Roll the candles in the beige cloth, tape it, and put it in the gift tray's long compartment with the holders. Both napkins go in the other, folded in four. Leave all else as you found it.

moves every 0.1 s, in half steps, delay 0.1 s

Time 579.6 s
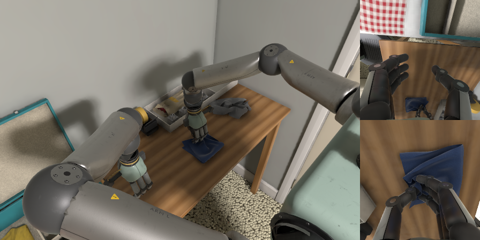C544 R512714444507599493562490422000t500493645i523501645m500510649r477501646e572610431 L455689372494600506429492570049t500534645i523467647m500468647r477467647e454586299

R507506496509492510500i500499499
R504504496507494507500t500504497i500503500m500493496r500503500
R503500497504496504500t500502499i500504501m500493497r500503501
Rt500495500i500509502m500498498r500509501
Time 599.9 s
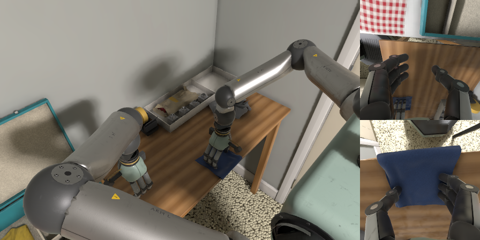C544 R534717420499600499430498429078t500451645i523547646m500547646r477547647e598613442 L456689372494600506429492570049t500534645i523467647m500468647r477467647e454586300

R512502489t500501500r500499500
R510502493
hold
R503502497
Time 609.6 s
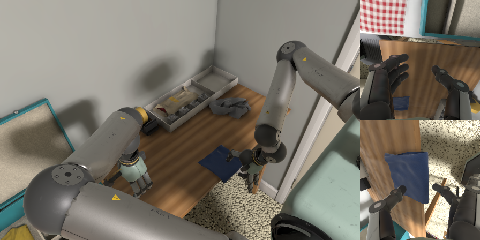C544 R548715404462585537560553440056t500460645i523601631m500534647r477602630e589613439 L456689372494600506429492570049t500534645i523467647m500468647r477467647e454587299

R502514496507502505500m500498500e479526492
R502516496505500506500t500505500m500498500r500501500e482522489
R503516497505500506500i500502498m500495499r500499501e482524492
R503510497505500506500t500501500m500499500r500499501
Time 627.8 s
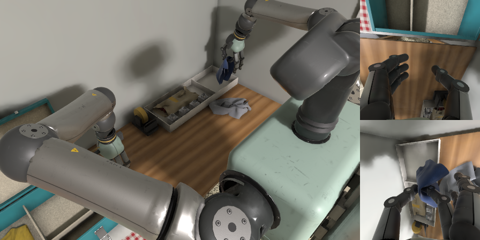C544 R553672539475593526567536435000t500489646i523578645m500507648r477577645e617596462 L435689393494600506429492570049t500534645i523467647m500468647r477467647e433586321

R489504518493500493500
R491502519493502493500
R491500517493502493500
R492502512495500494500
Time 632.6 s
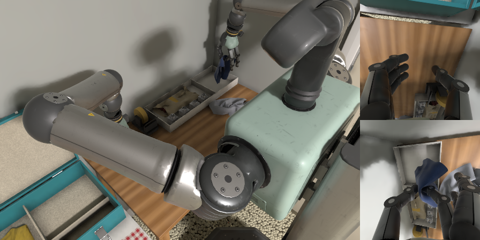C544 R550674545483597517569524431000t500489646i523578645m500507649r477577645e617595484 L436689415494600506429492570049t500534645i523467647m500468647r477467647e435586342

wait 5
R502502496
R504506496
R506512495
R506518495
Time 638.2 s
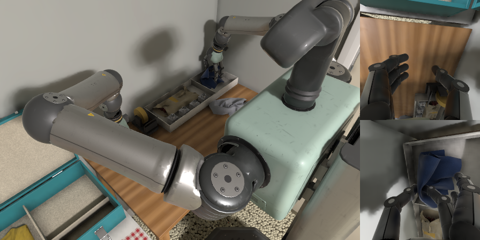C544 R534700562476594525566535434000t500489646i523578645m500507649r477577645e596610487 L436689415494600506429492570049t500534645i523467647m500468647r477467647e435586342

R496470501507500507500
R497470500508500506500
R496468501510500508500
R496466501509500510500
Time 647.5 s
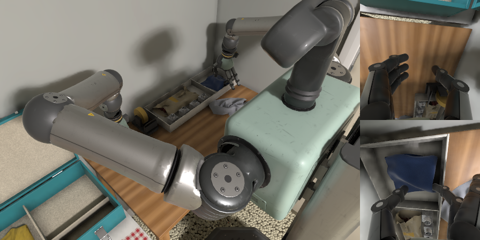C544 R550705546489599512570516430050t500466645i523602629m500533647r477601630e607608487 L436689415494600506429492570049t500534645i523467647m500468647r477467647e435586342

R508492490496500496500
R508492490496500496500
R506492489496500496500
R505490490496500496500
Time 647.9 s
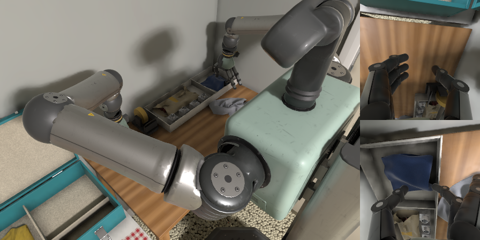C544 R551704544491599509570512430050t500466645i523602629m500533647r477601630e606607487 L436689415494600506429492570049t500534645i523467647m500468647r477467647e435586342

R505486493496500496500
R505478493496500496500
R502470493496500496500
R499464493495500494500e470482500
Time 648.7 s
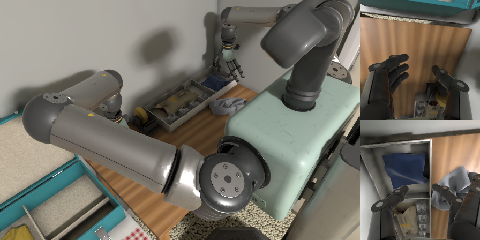C544 R552693543498600501571502430050t500466645i523602629m500533647r477601631e601601487 L436689415494600506429492570049t500534645i523467647m500468647r477467647e435586342

R500482494497500497500
R500490497
hold
hold
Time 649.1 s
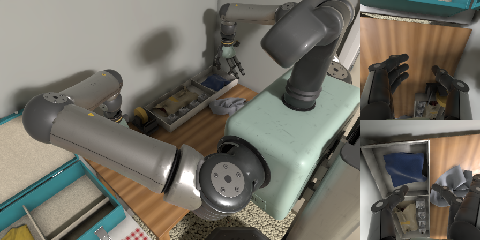C544 R552690542500600500571500429050t500466645i523602629m500533647r477601631e598599486 L436689415494600506429492570049t500534645i523467647m500468647r477467647e435586342

hold
hold
hold
R502498496
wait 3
Rt500498500i500499501m500502501r500501499
Rt500488503i500492506m500512503r500494505
Rt500477503i500482512m500526502r500485510
Rt500467501i500478514m500530500r500478513
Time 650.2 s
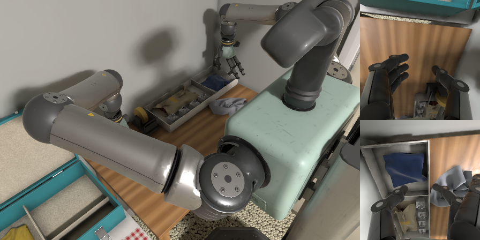C544 R552690542500600500571500430056t500463646i523601631m500536648r477600632e598599486 L436689415494600506429492570049t500534645i523467647m500468647r477467647e435586342

Rt500470498i500479511m500529497
Rt500479497i500486507r500490504
Rt500488497m500510498r500494502
Rt500492497
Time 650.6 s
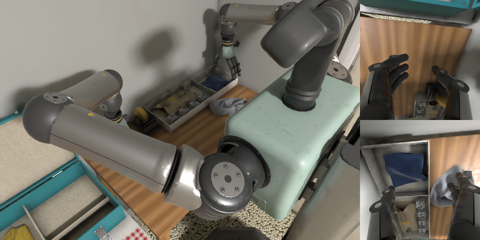C544 R552690542500600500571500430121t500431647i523577645m500570647r477578645e598599486 L436689415494600506429492570049t500534645i523467647m500468647r477467647e435586342

Rt500496498
R502498496500502500500t500498499m500499500
Rt500504501i500497501m500497501r500497501
R500498497500506500500t500501500i500498500m500499500r500498500
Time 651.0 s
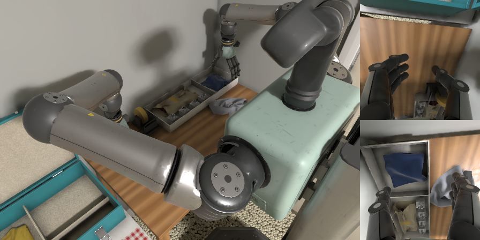C544 R552690542500600500571500429126t500425645i523574647m500574647r477574646e598599486 L436689415494600506429492570049t500534645i523467647m500468647r477467647e435586342

R499498499500510500500t500503500i500496500m500497500r500496500
R499498499500514500500t500503501i500499500m500498500r500499500
R499498499501518499500t500500499m500500499
R499500501501520499500t500503500i500497500m500498500r500497500
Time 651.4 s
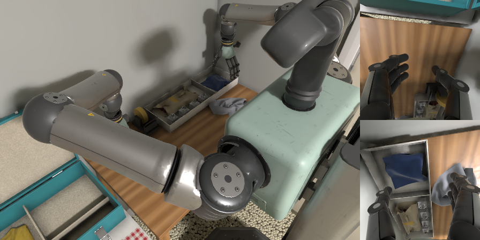C544 R552690542500600500566500425124t500428646i523570647m500570647r477571647e598600486 L436689415494600506429492570049t500534645i523467647m500468647r477467647e435586342

R499500501500522500500t500503499i500496500m500496500r500496500
R499500499500526500500t500504500i500496500m500495500r500496500
R500500500500530500500t500503500i500496500m500496500r500496500
R499500501500532500500t500503500i500496500m500496500r500496500
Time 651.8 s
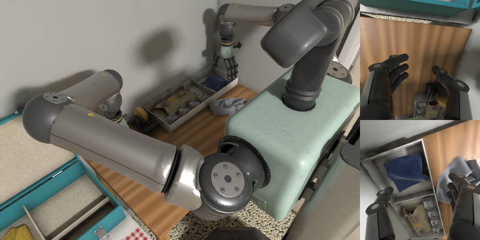C544 R552691543500600500554500416119t500431645i523567647m500568647r477568647e597601487 L436689415494600506429492570049t500534645i523467647m500468647r477467647e435586342

R497500503500532500500m500496500r500496500
R497502503500534500500t500502500i500497500m500496500r500497500
R499502501500536500500t500503500i500497500m500496500r500497500
R499500501500536500500i500497500m500496500r500497500
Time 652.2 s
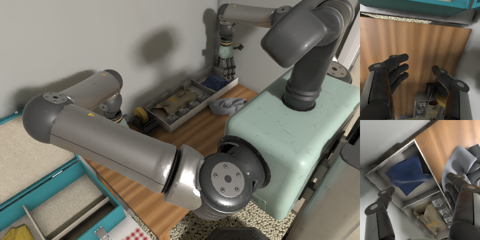C544 R551691544500600499529499404109t500435645i523562647m500562647r477563647e594603487 L436689415494600506429492570049t500534645i523467647m500468647r477467647e435586342

R499502501500536500500t500503499i500497499r500497499e477502499
R497502503500538500500t500503500i500497500m500496500r500497500
R497502503500538500500t500503500i500496500r500496500
R499504501500538500500t500503500i500495500m500496500r500495500
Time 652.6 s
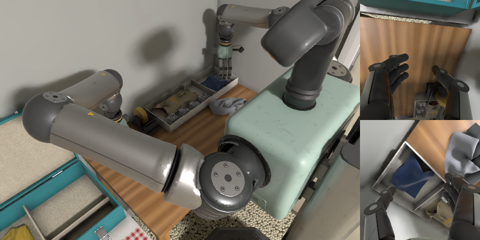C544 R551692545500600499505499400103t500438645i523559647m500558647r477559647e592604487 L436689415494600506429492570049t500534645i523467647m500468647r477467647e435586342

R497502503500538500500t500504500m500496500
R499504501500536500500t500504500i500496500m500496500r500496500
R499504501500536500500t500504500i500496500m500496500r500496500e480504499
R500504503501534499500i500495500m500496500r500495500
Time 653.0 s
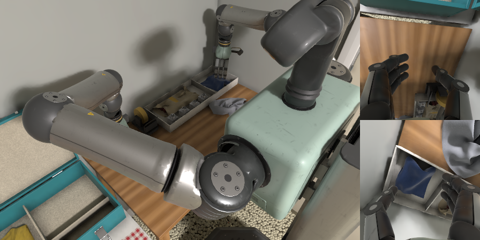C544 R550693547499600498476498403095t500441645i523554647m500554647r477554647e589606487 L436689415494600506429492570049t500534645i523467647m500468647r477467647e435586342

R499502501501532499500t500504500
R497504500500530500500t500504500i500496500m500496500r500495500
R500504500500528500500t500504500i500497500r500497500
R500506500500526500500t500504500i500496500m500495500r500496500
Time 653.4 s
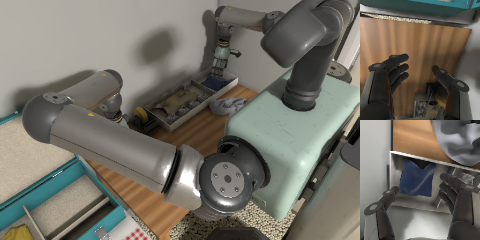C544 R549695548499600499452499412088t500445645i523550647m500550647r477550647e586607486 L436689415494600506429492570049t500534645i523467647m500468647r477467647e435586342

R500506500500524500500t500504500r500497500
R499504499500522500500t500505500i500495500m500495500r500496500e480504499
R500504497500518500500t500505500m500497500
R500504497500514500500i500495500m500496500r500495500
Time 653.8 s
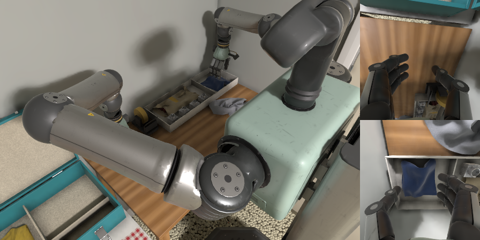C544 R549697549499600498436498423079t500449645i523546647m500545647r477546647e584609486 L436689415494600506429492570049t500534645i523467647m500468647r477467647e435586342

R502506496500510500500t500504500i500497500
R502508496500506500500t500504500i500497500m500497500
R502510496t500504500r500498500
R500512494t500504500
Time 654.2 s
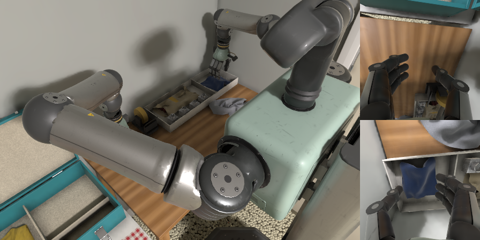C544 R549699550499600498428498430070t500453645i523541647m500541647r477541647e582610486 L436689415494600506429492570049t500534645i523467647m500468647r477467647e435586342

R500516494t500501500
R502522496t500505500i500497500m500497500r500497500
R502528496t500501500i500499500m500499500r500499500
R503530494t500502500i500499500m500499500r500499500
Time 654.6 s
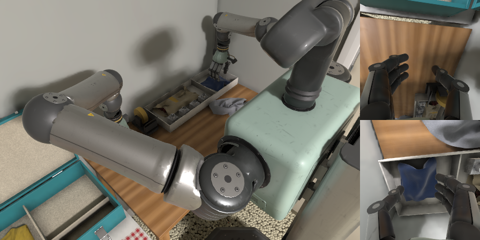C544 R549702550499600498428498430067t500456645i523540647m500540647r477540647e581613485 L436689415494600506429492570049t500534645i523467647m500468647r477467647e435586342

R502528493i500501500m500501500r500501500
R500526494
R500524494
R502518496
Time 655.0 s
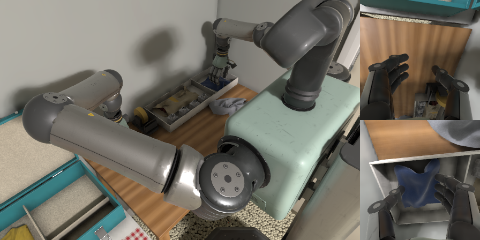C544 R549709550499600498428498430064t500458645i523539647m500539647r477539647e580617485 L436689415494600506429492570049t500534645i523467647m500468647r477467647e435586342

R502508496
R502502493
R502500493
R503498494
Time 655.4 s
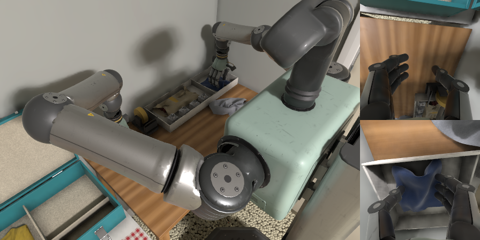C544 R549713550499600498428498430064t500458645i523539647m500540647r477539647e578619485 L436689415494600506429492570049t500534645i523467647m500468647r477467647e435586342

hold
hold
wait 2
R502496493
hold
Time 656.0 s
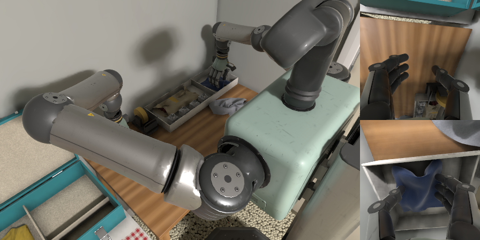C544 R549713550499600498428498430064t500458645i523539647m500540647r477539647e578619485 L436689415494600506429492570049t500534645i523467647m500468647r477467647e435586342

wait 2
R502500493
R502502493
R503504494501500499500
R503506494
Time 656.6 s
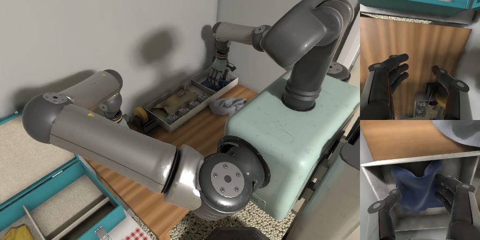C544 R549713549499600498428498430064t500458645i523539647m500540647r477539647e579619485 L436689415494600506429492570049t500534645i523467647m500468647r477467647e435586342

R502508493
R500506494503500500500
R502504496
R503502494t500499500i500502500m500502500r500502500
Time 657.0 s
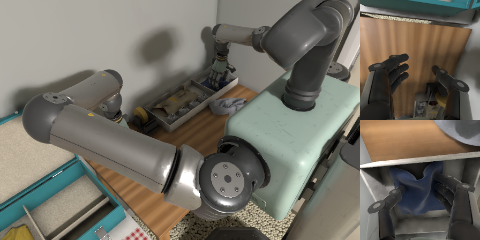C544 R549715549500600499428499430064t500458645i523539647m500540647r477539647e580620485 L436689415494600506429492570049t500534645i523467647m500468647r477467647e435586342

hold
R500498494i500502500r500502500
R499498496t500497500i500503500m500503500r500504500
R497498494t500498500i500502500m500502500r500503500
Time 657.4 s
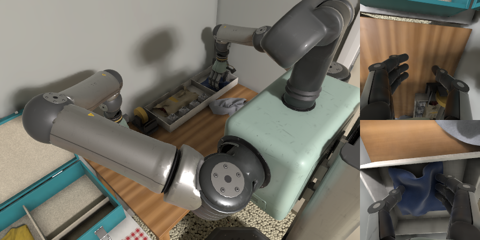C544 R549716549499600499428499430065t500458645i523540647m500541647r477540647e580620485 L436689415494600506429492570049t500534645i523467647m500468647r477467647e435586342

R497498494t500496500i500504500m500504500r500505500
R497498494t500498500i500502500m500502500
R497498494t500496500i500504500m500504500r500506500
R497498494t500498500i500502500m500502500r500504500
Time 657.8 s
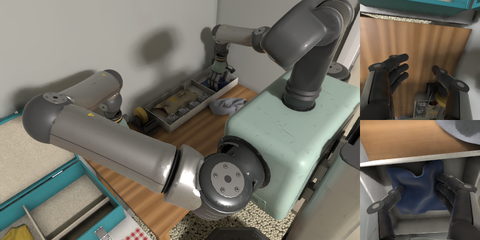C544 R548716549499600499428499430071t500455645i523544647m500544647r477544647e579621485 L436689415494600506429492570049t500534645i523467647m500468647r477467647e435586342

R497498494t500496500i500504500m500504500r500505500
R495498494t500498500i500502500m500502500r500501500
R495498494t500495500i500504500m500504500r500502500
R495496494t500498500i500502500m500502500r500499500
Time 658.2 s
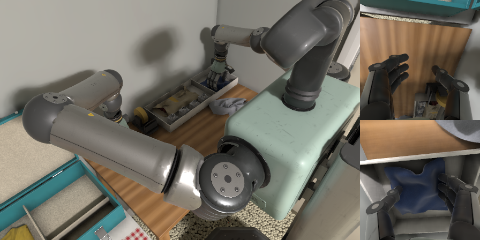C544 R547716549499600499428499430076t500452645i523546647m500546647r477549647e577621484 L436689415494600506429492570049t500534645i523467647m500468647r477467647e435586342

R497496494t500495500i500505500m500504500r500503500
R497498494t500499500i500501500m500501500r500501500
Rt500496500i500504500m500504500r500504500
R499496493t500499500i500501500m500501500r500501500
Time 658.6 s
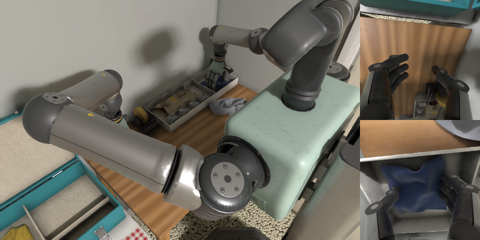C544 R546716549499600499428499430083t500449645i523550647m500550647r477550647e575622484 L436689415494600506429492570049t500534645i523467647m500468647r477467647e435586342

Rt500495500i500504500m500504500r500504500
R500496494i500504500m500504500
Rr500503500
hold
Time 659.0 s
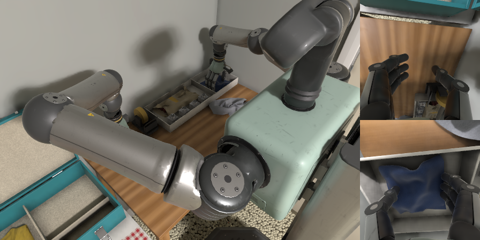C544 R545716549499600499428499430090t500446645i523553647m500553647r477553647e575622484 L436689415494600506429492570049t500534645i523467647m500468647r477467647e435586342

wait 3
R503494494
R503492494
R502486493
R502484493
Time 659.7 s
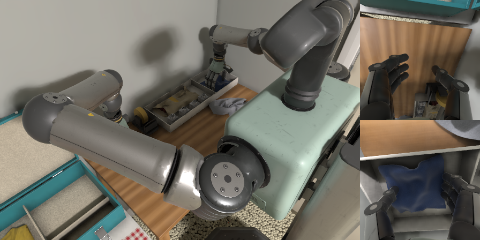C544 R545715549499600499428499430093t500444645i523555647m500555647r477554647e575621484 L436689415494600506429492570049t500534645i523467647m500468647r477467647e435586342

R500482494
R503482494499502501500t500502500i500499500m500499500r500499500
R505484493t500503500
R507488493500500500500t500507500i500497500m500497500r500497500
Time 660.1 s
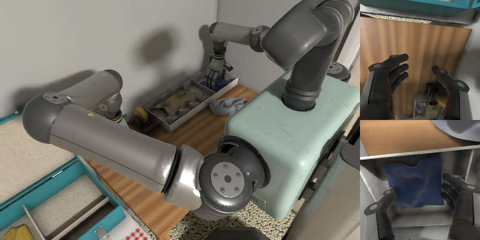C544 R545712549499600499428499431093t500444645i523555647m500555647r477554647e576619484 L436689415494600506429492570049t500534645i523467647m500468647r477467647e435586342

R510488491t500503500i500498500r500498500
R515488489t500499500i500499500m500499500r500499500
R518488490t500503500i500498500m500498500r500498500
R516488488t500500499i500497500m500497500r500497500
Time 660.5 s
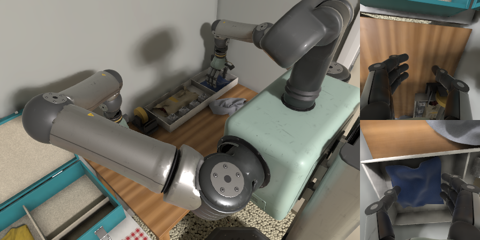C544 R547710549499600499428499431087t500448645i523553647m500552647r477552647e581617485 L436689415494600506429492570049t500534645i523467647m500468647r477467647e435586342

R515490489t500503500i500495500m500495500r500495500
R512492492t500502500i500495500m500495500r500495500
R506494492t500503500
R503496494t500499500i500499500m500499500r500499500
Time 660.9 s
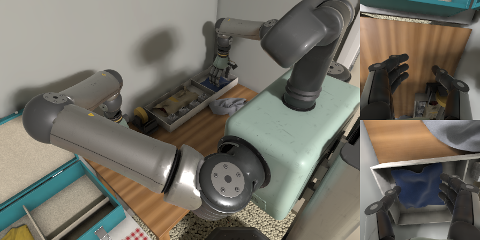C544 R550708548499600499428499431082t500449645i523549647m500549647r477549647e587615486 L436689415494600506429492570049t500534645i523467647m500468647r477467647e435586342

Rt500504500i500498500m500498500r500498500
Rt500499500i500499500m500499500r500499500
Rt500503500i500498500m500498500
Rt500503500i500498500m500498500r500498500
Rt500501500i500499500m500499500r500499500
Rt500502500i500499500m500499500r500499500
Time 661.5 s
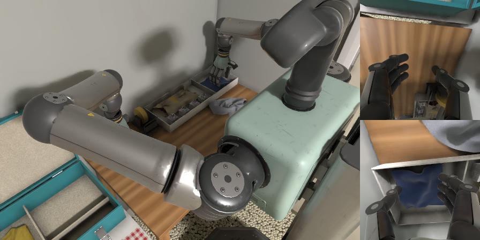C544 R550708547499600499428499431075t500452645i523545647m500545647r477546647e587615487 L436689415494600506429492570049t500534645i523467647m500468647r477467647e435586342

Rt500500499m500501500
Rm500501500
Rm500501500
Rm500499500
R503498494m500499500
R502500496t500500501
R503504497t500501501
R502510496
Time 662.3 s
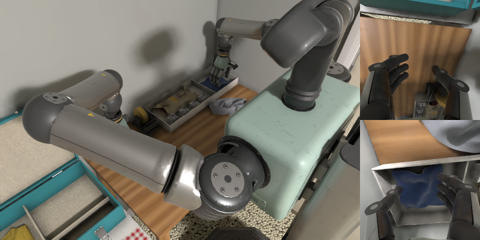C544 R550708547499600499428499431075t500453644i523545647m500545647r477545647e588615487 L436689415494600506429492570049t500534645i523467647m500468647r477467647e435586342

R501514499t500501500
R501514499t500503500i500498500m500498500r500498500
R503512497500500500500t500501500i500499500m500499500r500499500
R502510496
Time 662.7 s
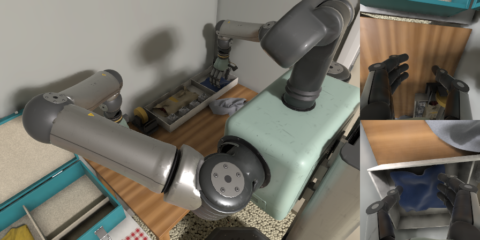C544 R550712548499600499428499431073t500454645i523545647m500545647r477545647e586617486 L436689415494600506429492570049t500534645i523467647m500468647r477467647e435586342

R502510496
R500510494
R500510494501500499500
R502508496
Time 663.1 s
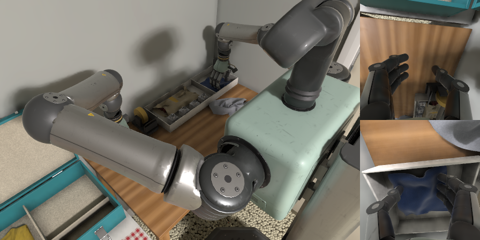C544 R550714548499600499428498431072t500454645i523544647m500544647r477544647e585619486 L436689415494600506429492570049t500534645i523467647m500468647r477467647e435586342

R502506496t500499500i500501500m500501500r500501500
hold
Rt500498500i500502500m500502500r500502500
R499502496t500498500i500503500m500503500
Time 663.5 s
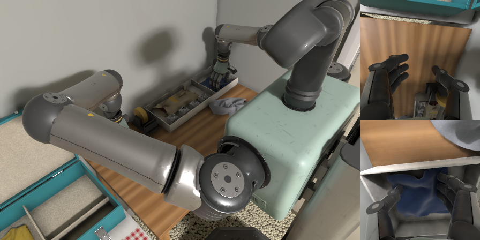C544 R550716548499600499428499431073t500454645i523544647m500545647r477545647e584620486 L436689415494600506429492570049t500534645i523467647m500468647r477467647e435586342

Rr500502500
R497500494t500497500i500504500m500504500r500504500
R496500496t500498500
R496500496t500496500i500505500m500505500r500506500
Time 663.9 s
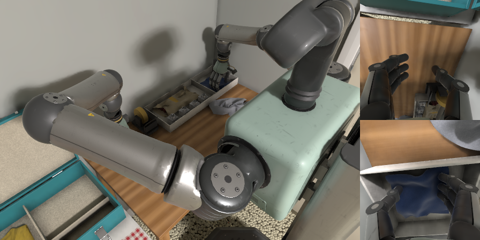C544 R550716548499600499428499431076t500453645i523546647m500546647r477546647e584620486 L436689415494600506429492570049t500534645i523467647m500468647r477467647e435586342

R496500496t500498500r500504500
R495500494t500496500i500505500m500505500r500505500
R495500494
R495500494501500499500t500495500i500505500m500505500r500505500
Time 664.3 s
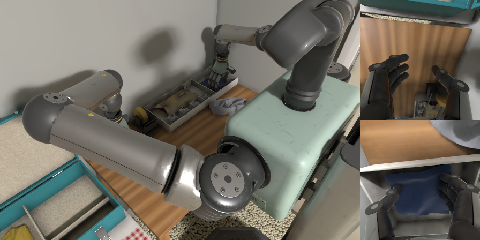C544 R549716548499600499428499431083t500450645i523551647m500551647r477551647e583620485 L436689415494600506429492570049t500534645i523467647m500468647r477467647e435586342

R495500494
R496500496t500494499i500505499m500505499r500504499
R497500497t500497500
R499500496t500496500i500504500m500504500r500504500
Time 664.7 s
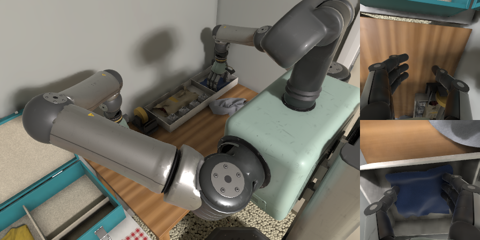C544 R548716548500600499428499431092t500445645i523555646m500555646r477555646e581620485 L436689415494600506429492570049t500534645i523467647m500468647r477467647e435586342

Rt500497500m500503500
R500498494r500502500
Rm500500501
Rt500501500m500499500
Rt500506501i500497501m500496501r500497501
Rt500512501i500494501m500493501r500494501
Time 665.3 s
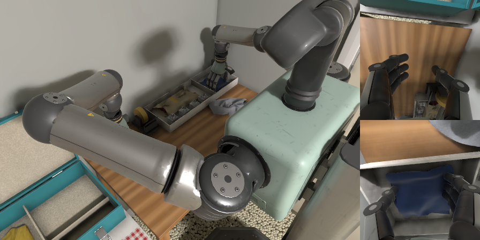C544 R547716548500600499428499431096t500443645i523558646m500557647r477557646e581620485 L436689415494600506429492570049t500534645i523467647m500468647r477467647e435586342

R500494494t500515500i500492501m500492501r500492501
R502490496
R502484496500500500500m500496500
R502476496t500502500i500498500
